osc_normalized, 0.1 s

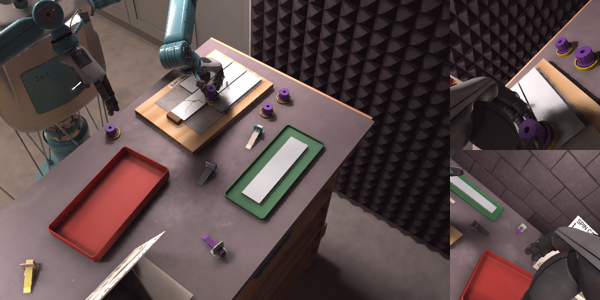R 509 -27 250, 0 0 -100, 100 0 0, 96, tips 15 -12 123, 21 106 124, 4 106 125. L 548 296 71, 0 0 -100, 10 -99 0, 22, tips 15 -28 124, 23 -64 125, 6 -65 125. Base. Camera 1371 -375 1130, -47 40 -79, 69 73 -3

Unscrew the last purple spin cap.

[0.000, 0.000, 0.000, 0.000, 0.000, 0.000, -1.00, 0.000, 0.000, 0.000, 0.000, 0.000, 0.000, 0.000, 0.000, 0.000, 0.000, 0.000, -0.006, 0.000, 0.000, 0.000, 0.85, -0.005, 0.031, 0.009, 0.004, -0.019, 0.003, 0.000, -0.015, 0.005, 0.000, 0.000, 0.000]
